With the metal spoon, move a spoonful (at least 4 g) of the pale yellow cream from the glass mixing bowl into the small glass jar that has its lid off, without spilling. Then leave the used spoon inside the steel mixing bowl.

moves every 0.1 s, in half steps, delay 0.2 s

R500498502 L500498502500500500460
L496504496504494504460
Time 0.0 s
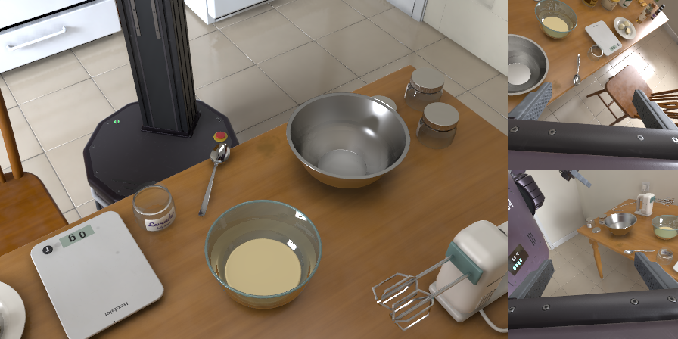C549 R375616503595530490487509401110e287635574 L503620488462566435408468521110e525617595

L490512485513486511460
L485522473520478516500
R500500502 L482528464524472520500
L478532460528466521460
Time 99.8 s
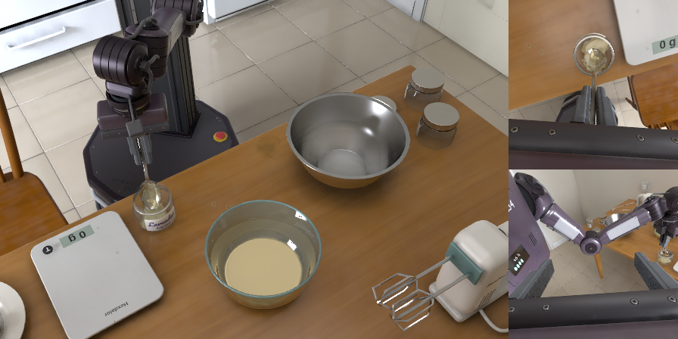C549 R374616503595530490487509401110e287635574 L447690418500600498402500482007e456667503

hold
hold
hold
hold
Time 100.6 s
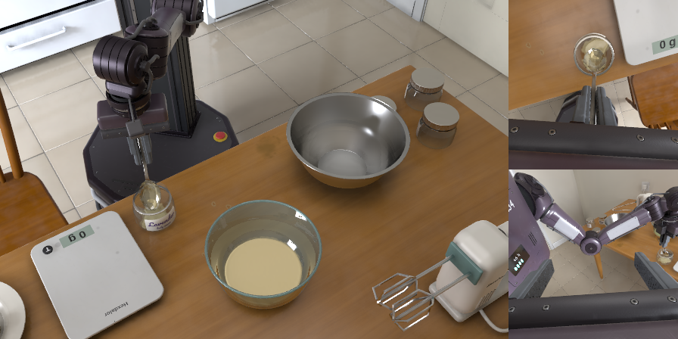C549 R374616503595530490487509401110e287635574 L447690418500600498402500482007e456667503

hold
hold
hold
hold
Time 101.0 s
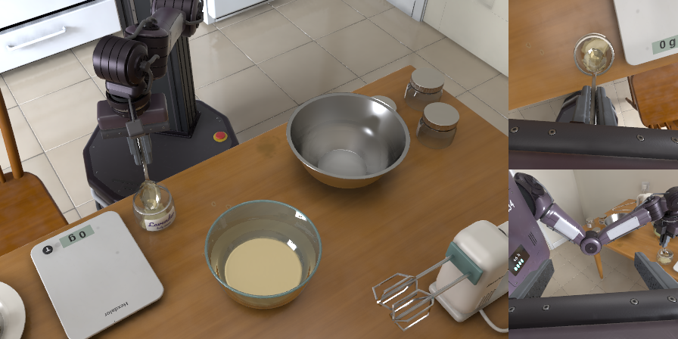C549 R374616503595530490487509401110e287635574 L447690418500600498402500482007e456667503

hold
hold
hold
hold
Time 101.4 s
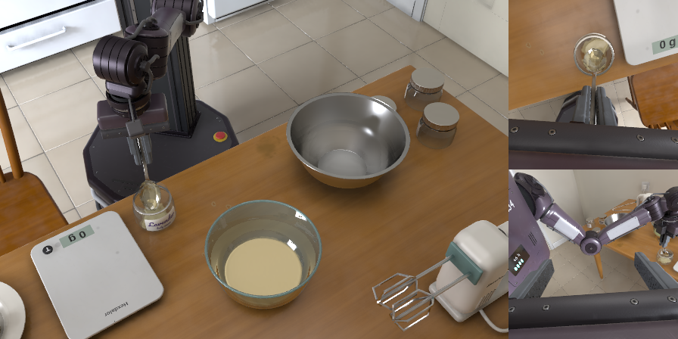C549 R374616503595530490487509401110e287635574 L447690418500600498402500482007e456667503

hold
hold
hold
hold
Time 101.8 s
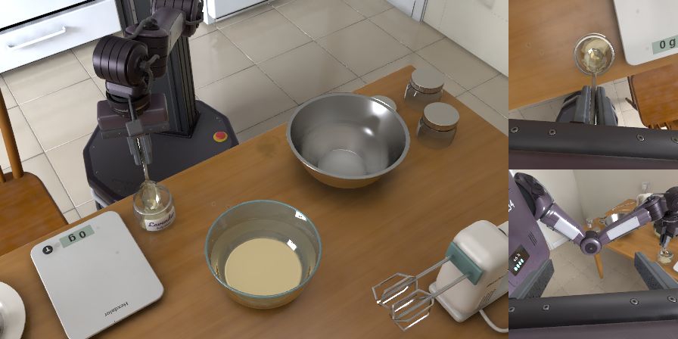C549 R374616503595530490487509401110e287635574 L447690418500600498402500482007e456667503

hold
hold
hold
hold
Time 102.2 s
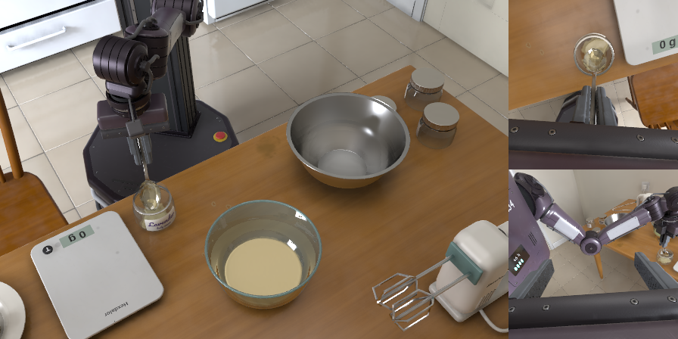C549 R374616503595530490487509401110e287635574 L447690418500600498402500482007e456667503

L501500510490500497500
L500500518475500494500
L499500526459498492500
L499502528449500491500
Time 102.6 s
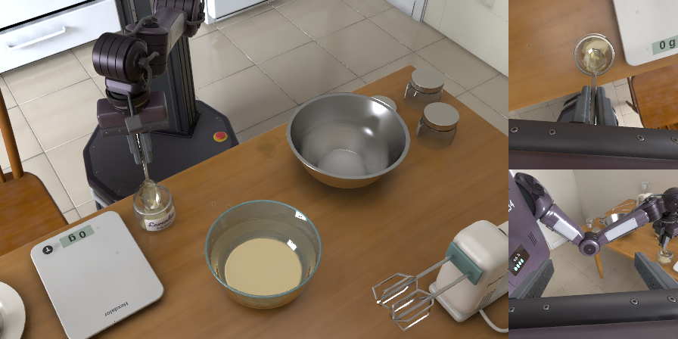C549 R374616503595530490487509401110e287635574 L446690420503599489402501482007e458671508

L499506526447500491500
L498508520451500491500
L498510516455502492500
L497510510465502495500
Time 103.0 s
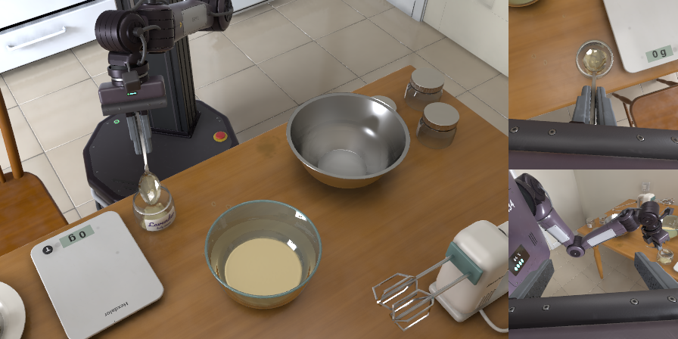C549 R374616504595530490487509401110e287635574 L445691425510587452402501481007e479678525

L499510506474500497500
L498506504476500496500
L496506504476502496500
L498508504478502496500
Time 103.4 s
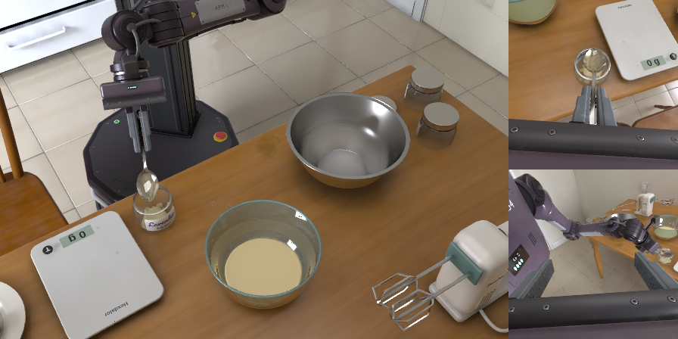C549 R374616503595530490487509401110e287635574 L444693427513573433402500481007e506667522

L500508504481500496500
L502508504484500498500
L500508504484500498500
L501508506483500496500
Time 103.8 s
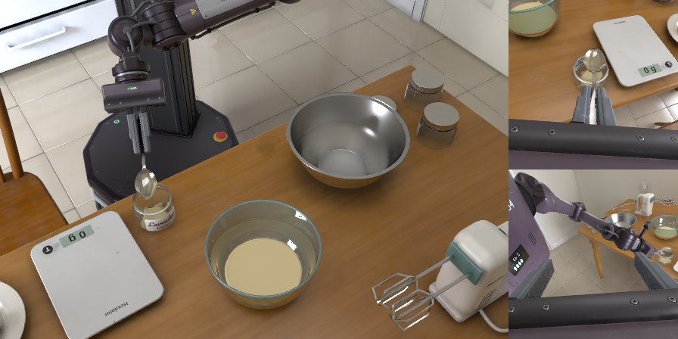C549 R375616503595530490487509401110e287635574 L444695427514561422402499482007e517648509

L501508506483500496500e480446442
L502506504483500496500e468454443
L504504502481500496500
L506500499481500496500e450460443
